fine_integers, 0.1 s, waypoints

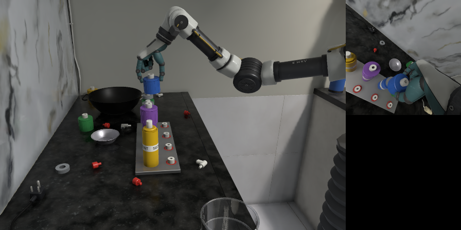R 481 -642 245, -7 0 -100, 91 -41 -6, 35, tips 15 12 124, 15 79 126, 6 44 64, -10 42 57, -22 41 51. Base. Camera 904 256 503, -46 -81 -37, -87 50 0
48141,-64200,24478,-26113,-16795,893,3458,1513,1198,12449,1465,7879,12550,643,4433,6363,-1035,4221,5657,-2159,4086,5108,0,0,0

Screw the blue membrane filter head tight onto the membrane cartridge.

49358,-64519,22758,-27775,-14742,-74,1963,1588,2757,12286,1665,6310,12339,644,4391,6367,-967,4125,5757,-2115,4087,5093,-7,-42,1
